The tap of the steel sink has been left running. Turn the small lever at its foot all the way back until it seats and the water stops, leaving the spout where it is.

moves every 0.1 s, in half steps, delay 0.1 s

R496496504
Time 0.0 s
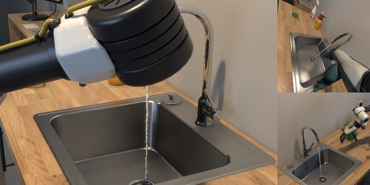C520 R475570462500600500535500594096t515488623i521606624m504606625r487607622l472604602e496526366

R507498510501504496500
R524500519503510492500
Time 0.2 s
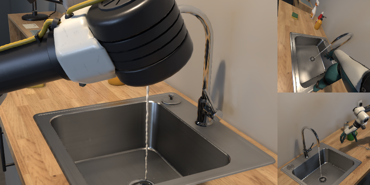C520 R475570462500600500535500594096t515488623i521606624m504606625r487607622l472604602e496526366

R545500531504518487500
R561502541509524483500
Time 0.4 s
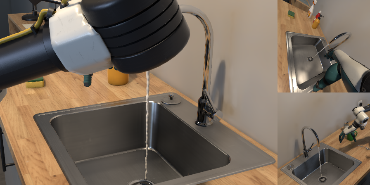C520 R478571464503600501539497592096t515488623i521606624m504606625r487607622l472604602e495523366

R569504547510526479500
R573506549511526480500
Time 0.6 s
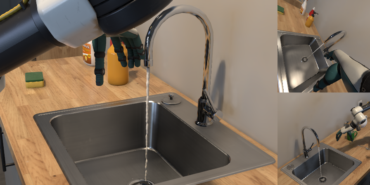C520 R486571468510599504547492588096t515488623i521606624m504606625r487607622l472604602e491513368

R578508547513524479500
R579512546516524479500
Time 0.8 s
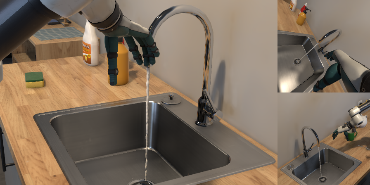C520 R494572473517598506554485583096t515488623i521606624m504606625r487607622l472604602e486503374

R578514544517520480500
R575514544518516482500
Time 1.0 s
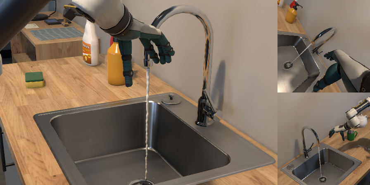C520 R503574478525596509559477578096t515488623i521606624m504606625r487607622l472604602e483497382

R570516546523510483500
R563520547526502486500
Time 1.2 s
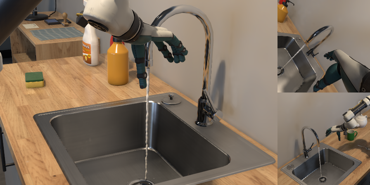C520 R511576482531594514561469573096t515488623i521606624m504606625r487607622l472604602e481494389

R551520548527496490500
R539518551527490493500
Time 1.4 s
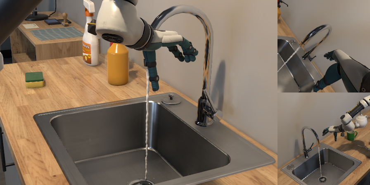C520 R517578488535591522559460570096t515488623i521606624m504606625r487607622l472604602e482494396

R527512550524488496500
R514506545520488500500
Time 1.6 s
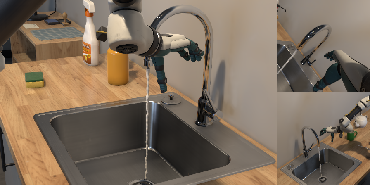C520 R521580493536588532556453568096t515488623i521606624m504606625r487607622l472604602e482495402

R504500535514492503500
R498500524508494503500
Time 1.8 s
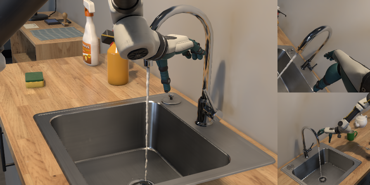C520 R523581498534586539553449568096t515488623i521606624m504606625r487607622l472604602e482496407

R499498513506496500500
hold
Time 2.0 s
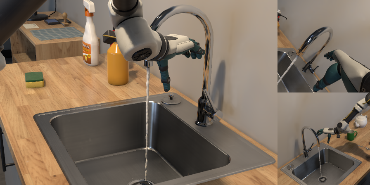C520 R523581501532585541552448567096t515488623i521606624m504606625r487607622l472604602e481496410

hold
hold
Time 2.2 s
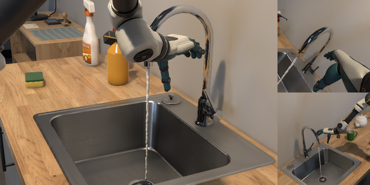C520 R523581501532585542552447567096t515488623i521606624m504606625r487607622l472604602e482496411

hold
hold
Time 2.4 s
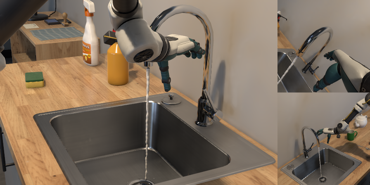C520 R523581501532585542552447567096t515488623i521606624m504606625r487607622l472604602e482496411

hold
R496494499
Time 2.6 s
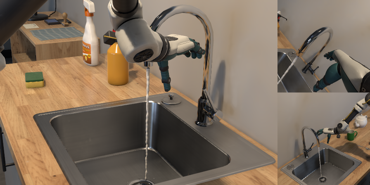C520 R523581501532585542552447567096t515488623i521606624m504606625r487607622l472604602e482496411

R494492500
hold
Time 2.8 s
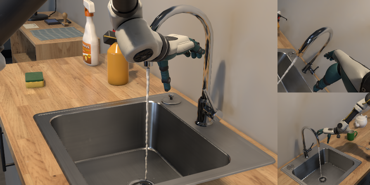C520 R523581501532585542552447567096t515488623i521606624m504606625r487607622l472604602e481496411

R496494499
hold
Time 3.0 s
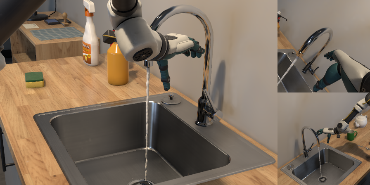C520 R522581501532585542552447567096t515488623i521606624m504606625r487607622l472604602e481495411

hold
hold
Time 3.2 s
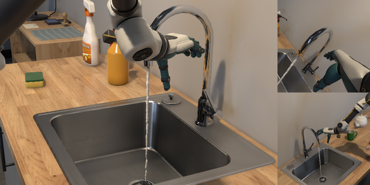C520 R522581501532585542552447567096t515488623i521606624m504606625r487607622l472604602e481496410

R497504500e506512497
R497518500e507526499
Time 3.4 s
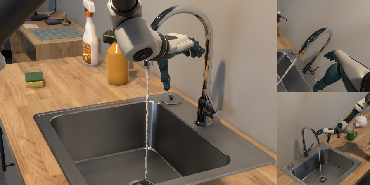C520 R523581501532585542552447567096t515488623i521606624m504606625r487607622l472604602e481496410

R497536500e510542499
R497548500e513550499
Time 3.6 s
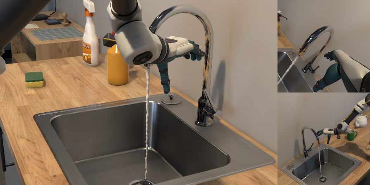C520 R523584501532585542552447567096t515488623i521606624m504606625r487607622l472604602e482497411

R497550500e511552500
R497540500499500499500e511548494
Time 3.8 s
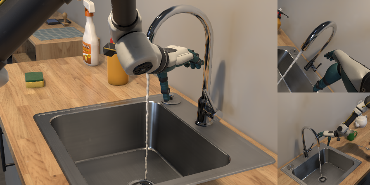C520 R523590501532585542552447567096t515488623i521606624m504606625r487607622l472604602e483502411

R497538500e511550492
R496538499e514552489
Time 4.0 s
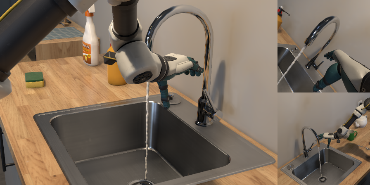C520 R523594501532585541552448567096t515488623i521606624m504606625r487607622l472604602e483507412

R497538500e516552487
R497536500e516552485
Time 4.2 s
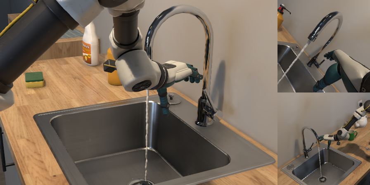C520 R523599501533585541552448567096t515488623i521606624m504606625r487607622l472604602e484512411

R497540500e517556483
R496540499e520558480
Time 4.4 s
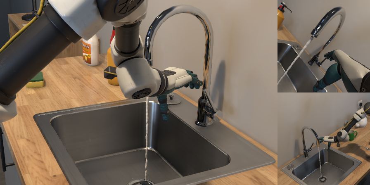C520 R523603501533585541552448567096t515488623i521606624m504606625r487607622l472604602e485517410

R496536499e520560477
R496526499e521562468
